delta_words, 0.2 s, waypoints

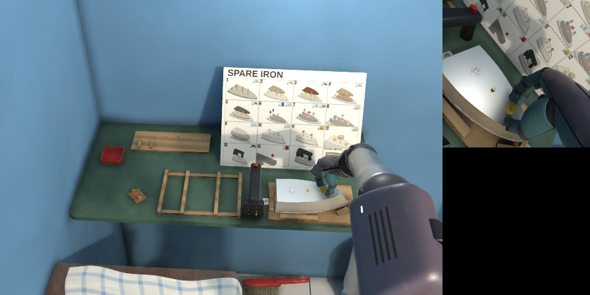R 289 1092 1033, 0 100 -1, -28 1 96, 27, tips 15 26 124, 23 68 125, 7 68 125, -10 40 66, -21 39 60. Base. Camera 2014, 0 67 74, 100 0 0

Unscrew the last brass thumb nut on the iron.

R left 1 up 1 away 1 tipaway 1 cw 14t500500500i500500500m499501500r500500500l500500500
